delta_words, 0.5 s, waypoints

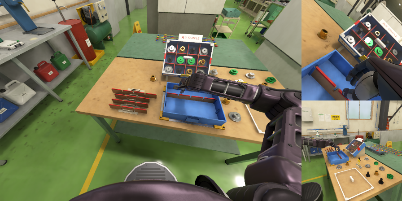R 184 439 422, 1 99 11, 9 -11 99, 14, tips 13 26 104, 20 53 105, 5 53 105, -9 35 54, -18 33 49. Base. Head 0 52. Camera 528, 0 79 62, 100 0 0

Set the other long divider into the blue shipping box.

R left 205 up 2 away 21 tipnear 3 cw 3 close 1t500500500i500500500m500500500r500500501l500499501 B500500500 E500499
